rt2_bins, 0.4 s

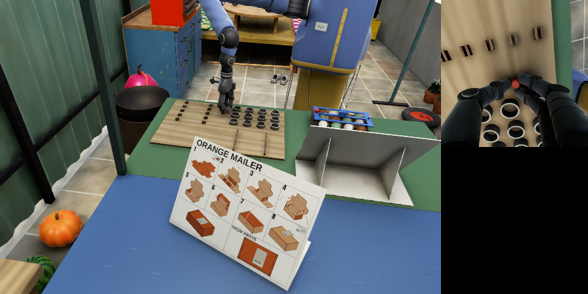R 704 -382 854, 0 0 -100, -100 2 0, 9, tips 0 -18 177, 15 17 178, -15 10 179. Base. Camera 1977 146 1604, -75 -32 -59, -42 91 3

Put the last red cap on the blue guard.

0 128 128 136 128 128 128 255 128 129 128 128 126 128 128 126 127 128 128 128
